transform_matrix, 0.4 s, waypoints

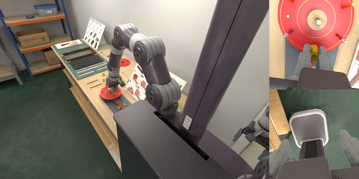R 334 -104 154, 0 0 -100, 0 -100 0, 94. L 87 643 93, 1 16 -99, 100 -6 0, 16. Base. Camera -267 -78 755, 46 62 -64, 81 -59 0
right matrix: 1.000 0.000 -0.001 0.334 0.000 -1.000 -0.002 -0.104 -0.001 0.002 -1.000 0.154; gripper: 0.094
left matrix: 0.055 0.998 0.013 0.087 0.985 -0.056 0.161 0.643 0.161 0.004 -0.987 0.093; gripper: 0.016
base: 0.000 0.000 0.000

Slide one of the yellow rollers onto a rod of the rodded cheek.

left matrix: 0.055 0.998 0.013 0.086 0.985 -0.056 0.163 0.643 0.163 0.004 -0.987 0.069; gripper: 0.000
